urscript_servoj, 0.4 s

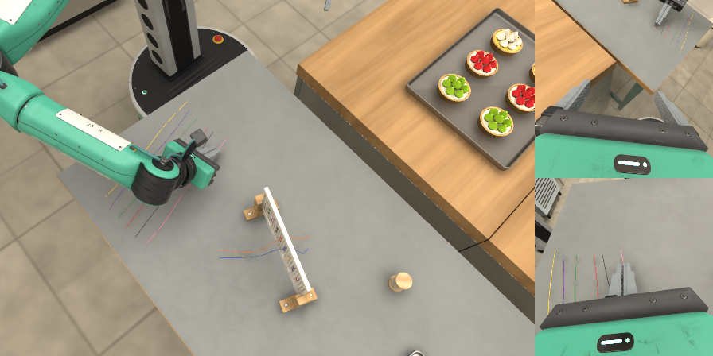R joints 84 70 -94 88 -42 77 -91, 555 -369 15, -12 74 -66, 99 16 0, 1. L joints 59 36 -48 138 -117 80 31, 451 26 135, 39 -65 -65, -84 -55 4, 110. Torso joints 524. Camera 883 -610 828, -22 32 -92, 72 70 7
servoj([1.4658, 1.2201, -1.6370, 1.5372, -0.7348, 1.3412, -1.5927]) # right
rq_move(252) # right
servoj([1.0215, 0.6291, -0.8393, 2.4170, -2.0421, 1.3949, 0.5436]) # left
rq_move(0) # left
set_torso([0.524])

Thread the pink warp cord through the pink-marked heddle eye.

servoj([1.5012, 1.2263, -1.6117, 1.5418, -0.7366, 1.3865, -1.5474]) # right
rq_move(243) # right
